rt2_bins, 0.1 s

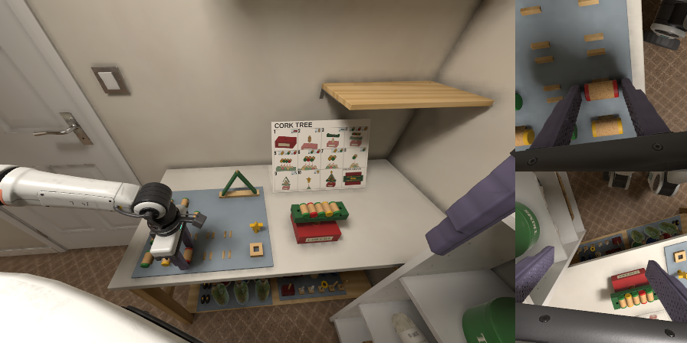R 310 -200 384, 0 0 -100, 0 100 0, 128. L 291 315 28, 0 0 -100, -91 -42 0, 57. Base. Head 20 41. Camera 149 29 569, 71 26 -66, 35 -94 0

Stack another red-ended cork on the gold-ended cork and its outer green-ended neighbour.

0 128 128 128 128 128 128 0 128 128 128 128 127 128 193 128 128 128 128 128
